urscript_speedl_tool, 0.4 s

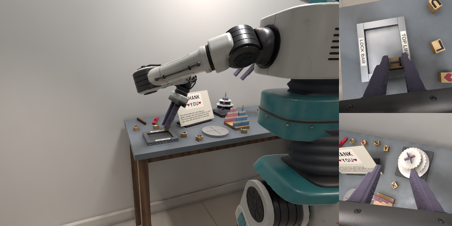R 425 112 1138, -55 80 25, 79 39 47, 60. L -21 319 855, -43 89 -14, -31 0 95, 27. Base. Camera 1174, 0 29 96, 100 1 0

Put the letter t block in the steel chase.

speedl(in_tool([0.000, 0.000, 0.000, 0.00, 0.00, 0.00]), a=5) # right
rq_move(136) # right
speedl(in_tool([-0.025, 0.001, 0.041, 0.00, 0.00, 0.00]), a=5) # left
rq_move(213) # left
set_base([0.000, 0.000, 0.000])
